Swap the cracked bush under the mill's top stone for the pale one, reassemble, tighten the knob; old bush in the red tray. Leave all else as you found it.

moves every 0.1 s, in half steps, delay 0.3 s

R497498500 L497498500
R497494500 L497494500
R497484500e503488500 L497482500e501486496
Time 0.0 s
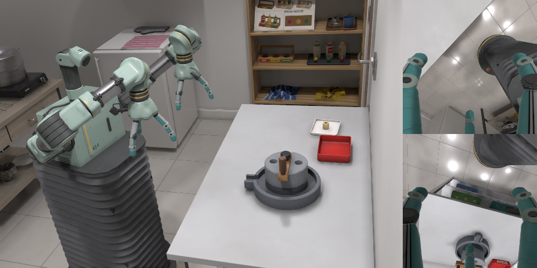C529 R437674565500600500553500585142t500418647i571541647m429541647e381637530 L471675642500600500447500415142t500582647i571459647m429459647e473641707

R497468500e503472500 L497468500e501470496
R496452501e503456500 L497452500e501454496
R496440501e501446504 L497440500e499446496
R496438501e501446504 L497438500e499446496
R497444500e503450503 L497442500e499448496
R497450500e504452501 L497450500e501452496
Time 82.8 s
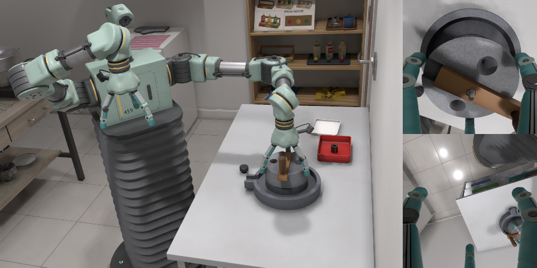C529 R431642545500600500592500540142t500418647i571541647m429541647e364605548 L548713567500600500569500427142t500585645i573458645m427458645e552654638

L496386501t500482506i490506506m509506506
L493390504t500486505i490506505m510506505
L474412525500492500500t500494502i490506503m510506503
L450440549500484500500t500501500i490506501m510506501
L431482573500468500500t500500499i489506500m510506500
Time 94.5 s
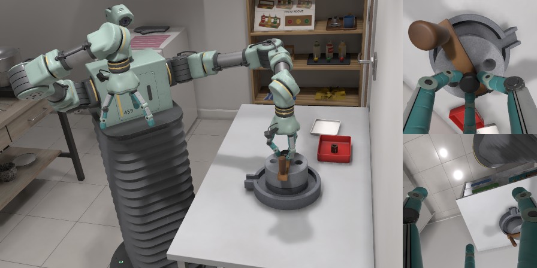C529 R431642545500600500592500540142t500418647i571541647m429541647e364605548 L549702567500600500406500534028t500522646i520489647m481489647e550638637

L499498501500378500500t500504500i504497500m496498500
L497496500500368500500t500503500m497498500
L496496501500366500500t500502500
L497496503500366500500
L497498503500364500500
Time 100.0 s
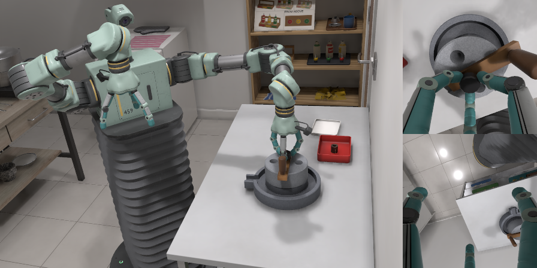C529 R431642545500600500592500540142t500418647i571541647m429541647e364605548 L549702566500600500458500409027t500522646i518489646m481489646e551642637

L497496500500636500500
L497496500500634500500t500491496i489509494m512505495
L497496500500626500500t500497499i496503499m504502499
L497496500500606500500t500501500i501499500m499500500
L497496500500538500500t500502500i502499500m498499500
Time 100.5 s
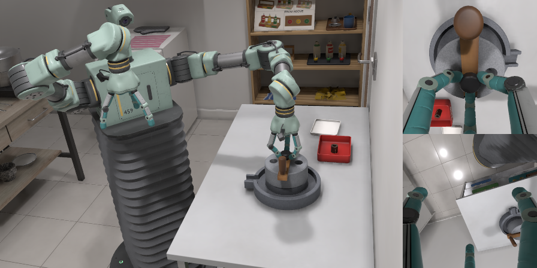C529 R431642545500600500592500540142t500418647i571541647m429541647e364605548 L549702566500600500400500491027t500522646i518489646m481490646e550639637

L497496503500464500500t500502500i503499500m498498500
L497496503500406500500t500503500i504498500m497497500
L497498503500378500500t500504500i504498500m497497500
L497498503500368500500t500503500i503498500
L497496503500366500500i502499500
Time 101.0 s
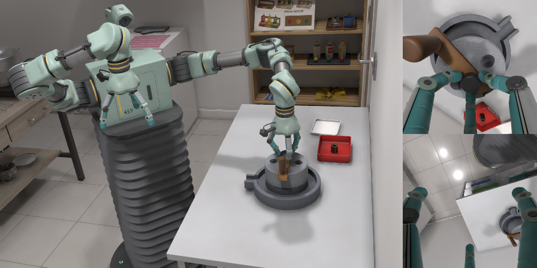C529 R431642545500600500592500540142t500418647i571541647m429541647e364605548 L549702566500600500409500542033t500525647i520488647m478489647e550637637

L497496503500364500500
L496496501500364500500
L496496501500364500500
L497496500500366500500
L499498501501366499500
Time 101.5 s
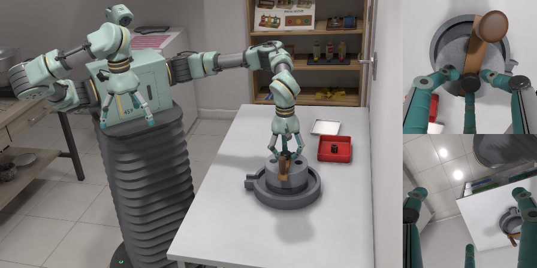C529 R431642545500600500592500540142t500418647i571541647m429541647e364605548 L549702566499600500414500448041t500529647i524486647m475486647e550640637

L499496501501364499500
L496496501501364499500
L496496501500364500500
L497498503499366499500
L497498503499366499500
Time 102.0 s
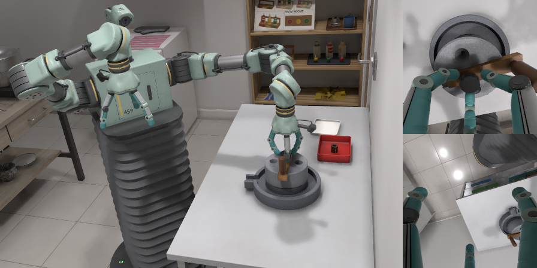C529 R431642545500600500592500540142t500418647i571541647m429541647e364605548 L549702566500600500501500400041t500529647i525486647m475486647e551643637

L496496501500366500500
L496496501500364500500e497526486
L497496500500364500500
L496498501500364500500
L497496500500366500500
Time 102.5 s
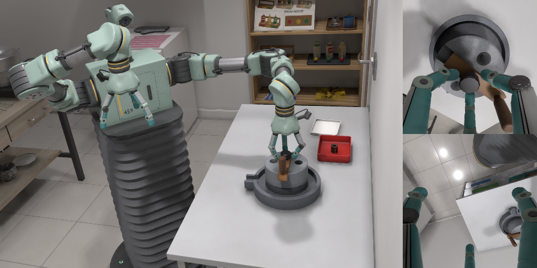C529 R431642545500600500592500540142t500418647i571541647m429541647e364605548 L549702566500600500587500451041t500529647i525486647m475486647e551647637

L496496501500366500500
L497498503500364500500
L497496503500364500500
L499496501500364500500
L497496500500368500500t500496500i496502500m504502500
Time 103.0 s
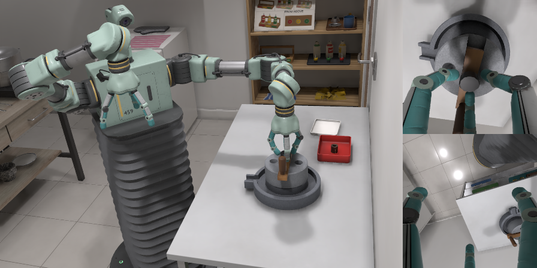C529 R431642545500600500592500540142t500418647i571541647m429541647e364605548 L549702566500600500586500550041t500529647i525486647m475486647e551652636

L497498500500376500500t500488500i490506500m511506500
L496498501500392500500t500488500i490506500
L497496503500428500500t500496500i492505500
L496498501500464500500t500495497i494503496m505504496
Lt500490494i487507492m511508492
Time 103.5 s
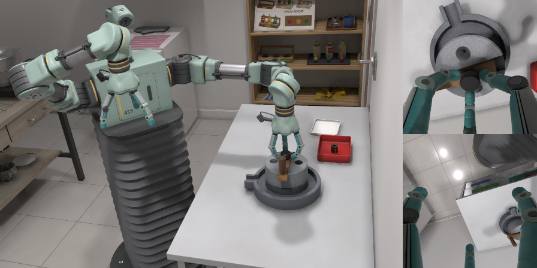C529 R431642545500600500592500540142t500418647i571541647m429541647e364605548 L549702566500600500502500600033t500524647i521488647m479488647e551657635

Lt500490495i488507493m510507493
Lt500491496
Li490506495m510506495
hold
L496494501
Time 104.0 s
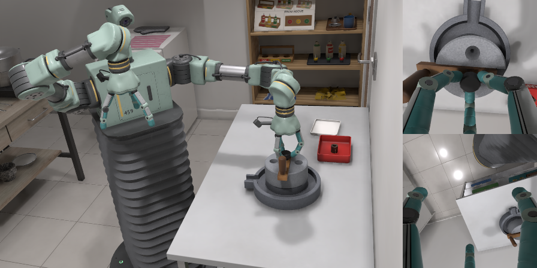C529 R431642545500600500592500540142t500418647i571541647m429541647e364605548 L549702566500600500470500595028t500523647i519489647m481489646e551659635

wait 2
L496494501500536500500
L496494501500574500500
L496494501500610500500
L496494501500624500500
L497494503499632499500
L497494503499634499500t500490496i490508495m512506495
L497494503500636500500t500489495i488509493m513507493
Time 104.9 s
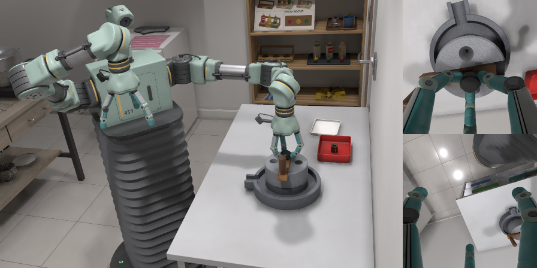C529 R431642545500600500592500540142t500418647i571541647m429541647e364605548 L549702566500600500506500600028t500523647i518488646m481490646e551657635

L496494501500636500500t500488495i487510493m515508493
L497494500500636500500t500487494i486511492m516508492
L497494500500636500500
L499494501500634500500
L497494503500634500500
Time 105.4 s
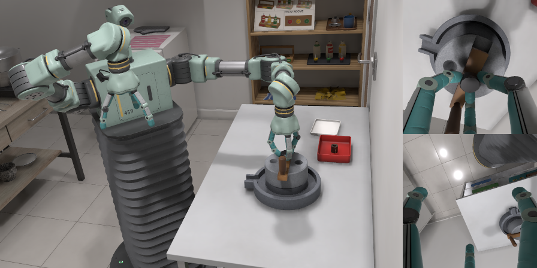C529 R431642545500600500592500540142t500418647i571541647m429541647e364605548 L549702566500600500589500546028t500522646i518489646m481490646e551651637

L497494503500636500500
L496494501500636500500
L497494500500636500500
L497494500499636501500
L497494500499636501500
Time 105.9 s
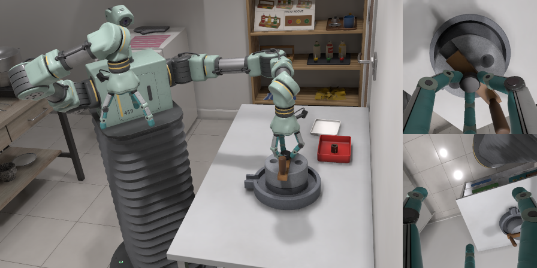C529 R431642545500600500592500540142t500418647i571541647m429541647e364605548 L549702566500600500590500456027t500522646i519489646m482489646e551647637

L496494501499634499500
L497494500499634499500
L497494500500636500500
L497494500500636500500
L497494500500636500500
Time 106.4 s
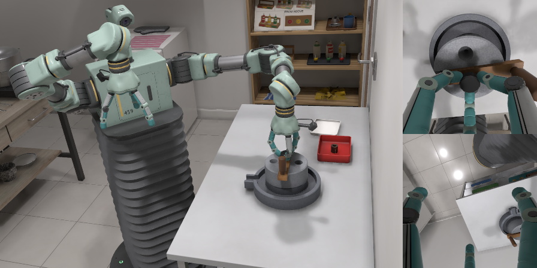C529 R431642545500600500592500540142t500418647i571541647m429541647e364605548 L549702566499600500507500400027t500522646i519489646m482489646e551643637

L497494500499636501500
L497494500500636500500
L496494501500636500500
L496494501500634500500t500491496i489509494m512506494
L496494501500626500500t500497499i496503498m504502498
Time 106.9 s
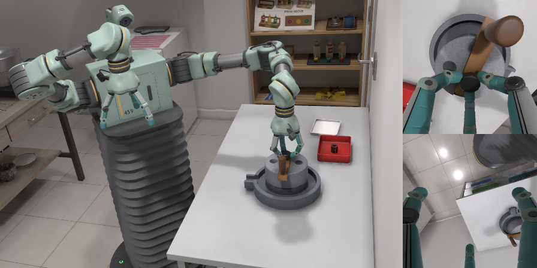C529 R431642545500600500592500540142t500418647i571541647m429541647e364605548 L549702566500600500412500452027t500522646i518489646m481489646e550639637

L496494501500604500500t500501500i501500500m499500500
L496494501500536500500t500502500i502499500m499499500
L496494501500464500500t500503500i503499500m498498500
L497496503500406500500t500504500i504498500m498498500
L497498503500378500500i504498500m496497500
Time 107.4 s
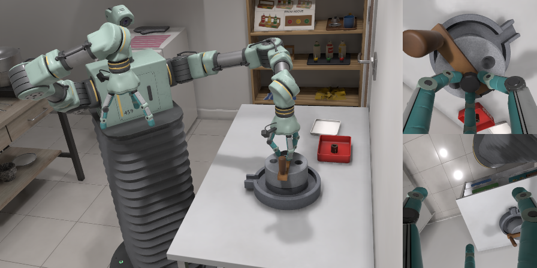C529 R431642545500600500592500540142t500418647i571541647m429541647e364605548 L549702566500600500411500546030t500523647i519488646m480489646e550637637

L499498501500368500500t500502500m497498500
L499498501500366500500t500501500
L497498503500364500500t500501500i501500500
L497498503500364500500i501500500
L497496503500364500500
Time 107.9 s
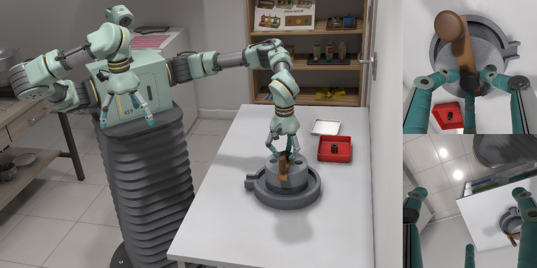C529 R431642545500600500592500540142t500418647i571541647m429541647e364605548 L549701566500600500401500488040t500528647i524486646m476486647e550638637

L497496503500364500500
L499496501500364500500e502524493
L496498501501366499500
L496498501501366499500
L496498501500366500500
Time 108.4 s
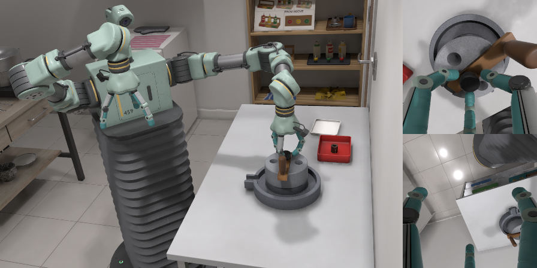C529 R431642545500600500592500540142t500418647i571541647m429541647e364605548 L549701566499600500460500408042t500529647i525485647m475485647e551641637

L496498501500364500500
L499496501500364500500
L496496501501364499500
L497496500501366499500
L496498501500366500500
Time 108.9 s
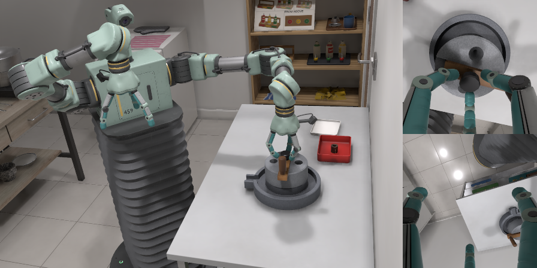C529 R431642545500600500592500540142t500418647i571541647m429541647e364605548 L549702566499600500559500419042t500529647i525485647m475485647e551646637

L497498500500366500500
L497496503500364500500
L497496503500364500500
L497498503501364499500
L497498500501366499500
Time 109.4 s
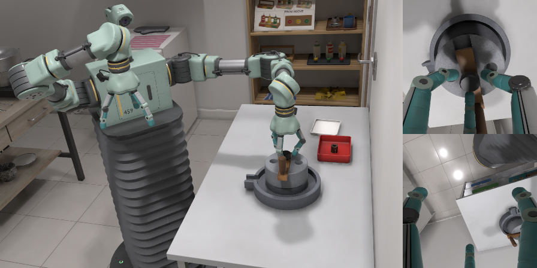C529 R431642545500600500592500540142t500418647i571541647m429541647e364605548 L549702566500600500600500510042t500529647i525485647m475485647e551650637

L497498500500366500500
L497496500500366500500t500496500i497502500m504502500
L497496503500374500500t500488500i490506500m510506500
L497496503500390500500t500488500i490506500m510506500
L497496503499428499500t500496500i490506500m510506500
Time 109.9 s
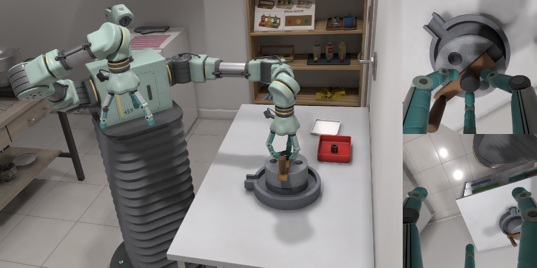C529 R431642545500600500592500540142t500418647i571541647m429541647e364605548 L549702566500600500542500591042t500529647i525485647m475485647e551655636

Lt500495497i495503497m505504497
Lt500490495i488506493m511508493
Lt500485493i483509489m516511489
Lt500490496i489505494m511507494
L496496501500506500500m510507494
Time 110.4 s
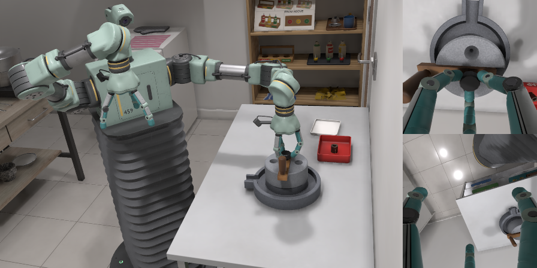C529 R431642545500600500592500540142t500418647i571541647m429541647e364605548 L549701566500600500472500596029t500523648i520489648m481488649e551658635

L496496501500536500500t500491496
L497496500500572500500i489506495
L497496500500606500500
L497496500500624500500
L497496500500632500500
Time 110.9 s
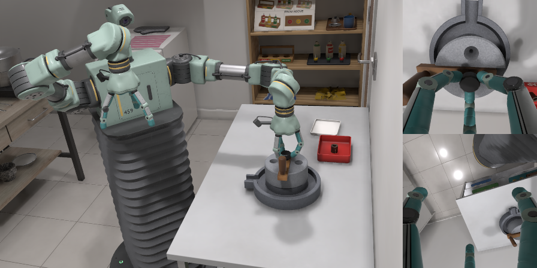C529 R431642545500600500592500540142t500418647i571541647m429541647e364605548 L549702566500600500477500597028t500522647i519488646m481489647e551658636

L497496500500634500500t500489496i489508495m513507494
L497496500500636500500t500488495i488509494m515508493
L497496500499636499500t500487494i486510492m516509492
L496496501500636500500
L496496501500636500500i485509492
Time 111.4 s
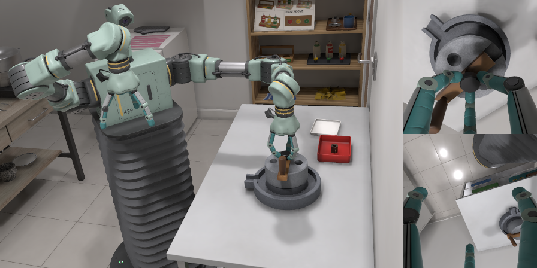C529 R431642545500600500592500540142t500418647i571541647m429541647e364605548 L549702566500600500563500578028t500522647i519489646m481489646e551653636

L496496501500636500500
L496496501499636501500
L496496501499634501500
L497496500500634500500
L497496500500636500500
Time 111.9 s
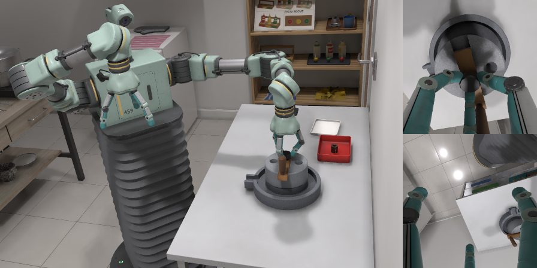C529 R431642545500600500592500540142t500418647i571541647m429541647e364605548 L549702566500600500599500484027t500522646i519489646m481489646e551648637

L496496501500636500500
L496496501500636500500
L496496501500636500500
L496494501500636500500
L496496501500636500500
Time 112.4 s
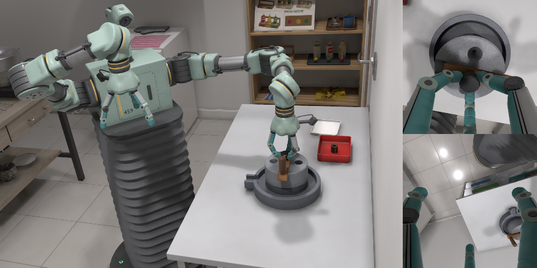C529 R431642545500600500592500540142t500418647i571541647m429541647e364605548 L549702566500600500536500407027t500522646i519489646m481489646e551644637

L496496501499634501500
L497496500499634501500i486511492
L499496501500636500500
L497496500500636500500
L496496501500636500500
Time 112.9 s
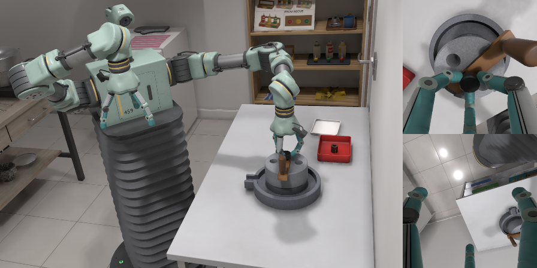C529 R431642545500600500592500540142t500418647i571541647m429541647e364605548 L549702566500600500438500422027t500521646i519489646m481489646e550640637

L496496501500634500500t500490496i489508494m512507494
L496496501500626500500t500497499i496503499m504502499
L496496501500604500500t500501500i501500500m499500500
L497496500500538500500t500502500i502499500m499499500
L499496501500464500500t500503500i503499500m498498500
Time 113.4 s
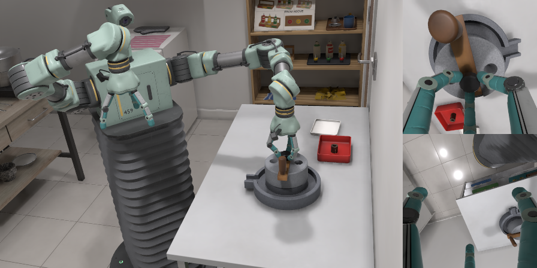C529 R431642545500600500592500540142t500418647i571541647m429541647e364605548 L549702566500600500401500514028t500522646i519489646m481489646e550637637

L499496501500406500500t500504500i504498500m498498500
L497498503500378500500t500504500i504498500m496498500
L497498503500368500500t500503500
L497498503500366500500m498499500
L497496503499364499500
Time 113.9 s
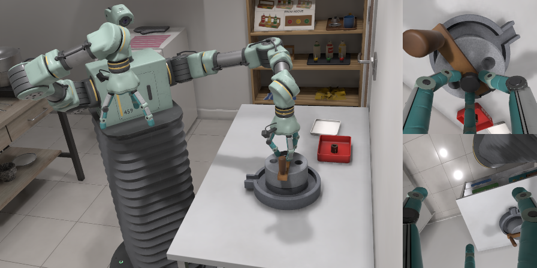C529 R431642545500600500592500540142t500418647i571541647m429541647e364605548 L549702566500600501404500530035t500526647i522487646m478487647e550637637

L497496503499364499500i501500500
L497498503500364500500e502524493
L497498500500366500500
L497498500500366500500
L497496500500364500500
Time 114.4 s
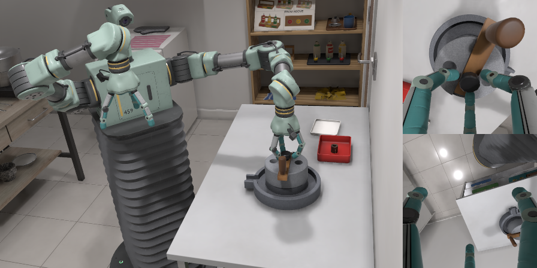C529 R431642545500600500592500540142t500418647i571541647m429541647e364605548 L549702566500600500425500433041t500529647i525486646m475486647e550640637

L497496503500364500500
L497496503500364500500
L497498503501366499500
L496498501500366500500
L496498501500366500500
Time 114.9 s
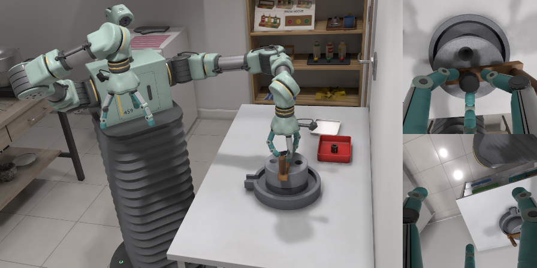C529 R431642545500600500592500540142t500418647i571541647m429541647e364605548 L549702566500600500510500400042t500529647i525486646m475486647e551644637

L496498501500364500500
L497498500500364500500
L496498501500364500500
L497496500500364500500
L497496503500366500500
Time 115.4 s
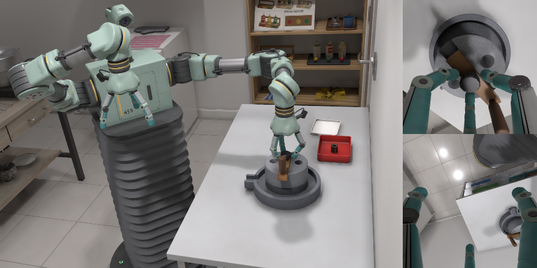C529 R431642545500600500592500540142t500418647i571541647m429541647e364605548 L549702566500600500595500467042t500529647i525486646m475486647e551648637

L497496503500366500500
L496498501500366500500
L497498500500364500500
L497498500500366500500t500496500i497502500m505502500
L499496501500374500500t500488500i490506500m511506500
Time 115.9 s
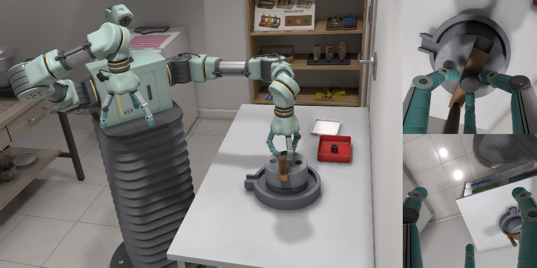C529 R431642545500600500592500540142t500418647i571541647m429541647e364605548 L549702566500600500576500565042t500529647i525486646m475486647e551653637

L497496503500392500500t500488500i490506500m511506500
L497496503500428500500t500496500i489506500
Lt500495497i495503497m506505496
Lt500490495i488506493m512509492
Lt500485493i484509490m517512489
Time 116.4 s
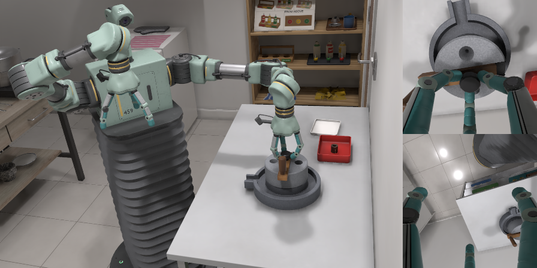C529 R431642545500600500592500540142t500418647i571541647m429541647e364605548 L549702566500600500487500599029t500522648i520489648m481488648e551657636

Lt500486493
L496496501500504500500t500484492i481510489m519513488
L496496501500524500500t500478488i474514483m527517481
L496496501500552500500t500477488i473515482m528518480
L497494500500588500500
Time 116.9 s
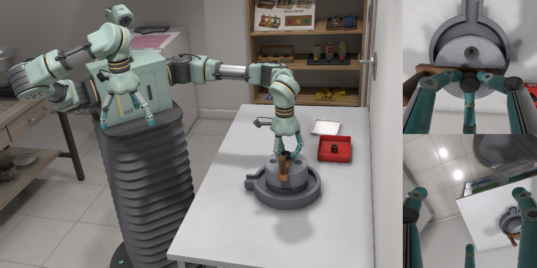C529 R431642545500600500592500540142t500418647i571541647m429541647e364605548 L549702566500600500473500596027t500522647i519490647m482489647e551658636

L497494500500614500500i474516482
L497494500500628500500
L496496501499634499500
L496496501499634499500
L496494501500636500500
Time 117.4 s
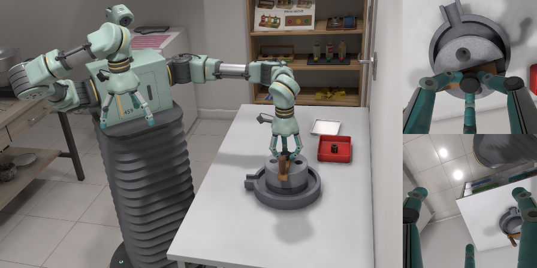C529 R431642545500600500592500540142t500418647i571541647m429541647e364605548 L549703566500600501519499598026t500521646i518489646m482489647e551655636

L497494500500636500500
L497494500500636500500
L496494501500636500500
L496496501500634500500
L497496500500634500500
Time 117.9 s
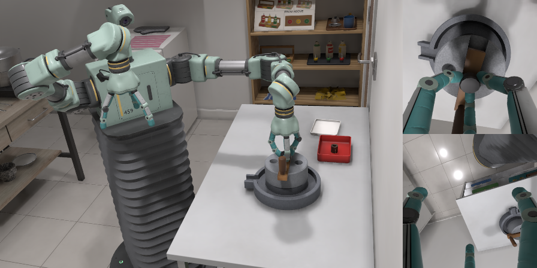C529 R431642545500600500592500540142t500418647i571541647m429541647e364605548 L549703566500600500594500534026t500521646i518489646m482489647e551650637

L497494500500636500500
L496494501500636500500
L496496501500632500500
L496496501500614500500
L496494501500594500500
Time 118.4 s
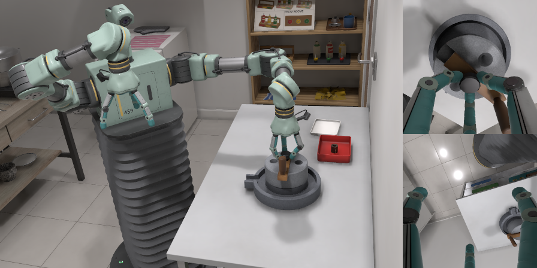C529 R431642545500600500592500540142t500418647i571541647m429541647e364605548 L549703566500600500577500436026t500521646i518489646m482489647e551646637

L496494501500580500500t500480489i477515485m525516483
L497494500500574500500t500483492i481513489m521514487
L497494500500572500500t500484492i482512489m520513488
L496494501500570500500t500483492i480513488m522514487
L496494501500572500500t500480490i478514486m524516484
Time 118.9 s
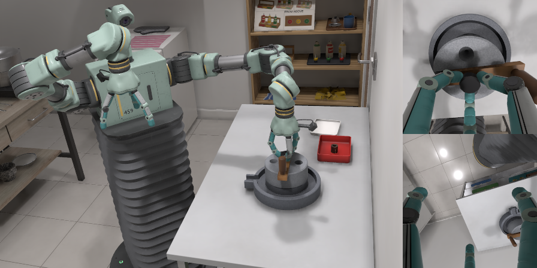C529 R431642545500600500592500540142t500418647i571541647m429541647e364605548 L549703566500600500504500400026t500521646i518489646m482489647e551643637

L497494500500572500500
L496494501500572500500
L496494501500572500500t500478489i475516484m527517482
L496494501500572500500t500477488i475518482m529517480
L496494501500572500500
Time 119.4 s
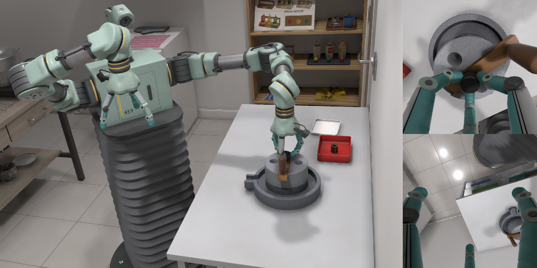C529 R431642545500600500592500540142t500418647i571541647m429541647e364605548 L549703566500600500450500413027t500521646i518489646m481489647e551641637

L496494501500572500500i477519483m530515480
L494494503500570500500
L496494504500556500500i479521483m532513480
L496494504500542500500
L496494504499530499500i482525484m535509480
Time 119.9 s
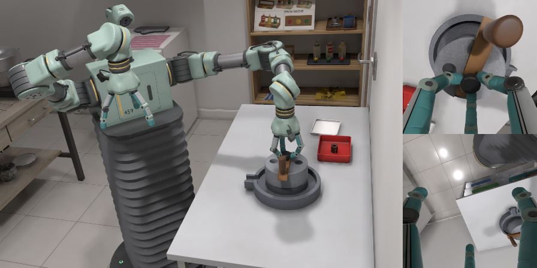C529 R431642545500600500592500540142t500418647i571541647m429541647e364605548 L549703566500600500412500452027t500521646i516487646m479492647e550639637

L497494503499526499500
L497494503500526500500t499477488i483528483m535506480
L496494501500526500500
L496496501500498500500t499477488i484530482m535503481
Lt499477488i485532482m536501481
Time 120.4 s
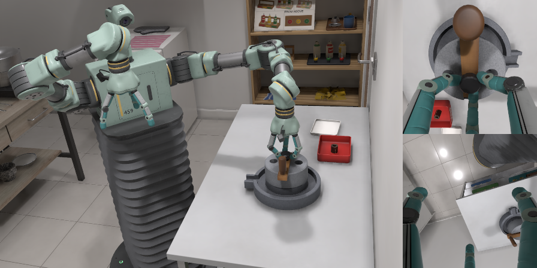C529 R431642545500600500592500540142t500418647i571541647m429541647e364605548 L549703566500600500402500480027t500521646i514484645m479495646e550639637

hold
L497496500t499477488i485534481m536501481
hold
Lt499481490i482526483m530501485
Lt500492497i493510496m512500496
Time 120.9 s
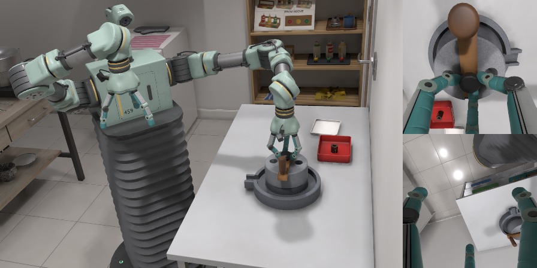C529 R431642545500600500592500540142t500418647i571541647m429541647e364605548 L549703567500600500401500483027t500521646i515484646m480496646e550639637

Lt500501500i501500500m499500500
Lt500502500i502499500m499499500
Lt500503500i503500500m499498500
Lt500503500i503500500m499498500
Lt500502500i503500500
Li501500500m500498499
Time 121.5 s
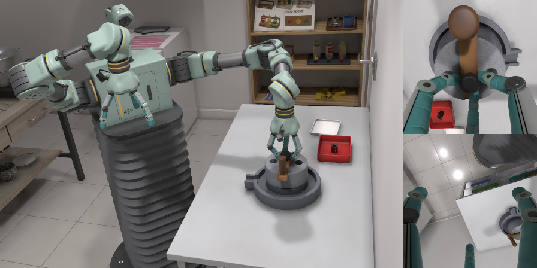C529 R431642545500600500592500540142t500418647i571541647m429541647e364605548 L549703566500600500401500484032t500523646i516482646m476495647e550639637

L497494503t500502500i502499500m498497499
L497474503t500511500i511497501m491491500
L496448504i512498500m492490500
L490424510i510500500
L480410522m498496500
L463412542m500498500
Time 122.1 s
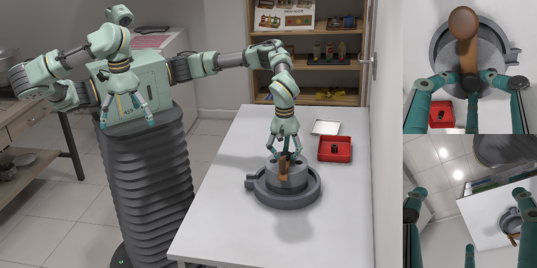C529 R431642545500600500592500540142t500418647i571541647m429541647e364605548 L549702566500600500401500484042t500529647i522481646m473490646e550638637

L447422563
L434436578
L428444587
L425452590
L425458587
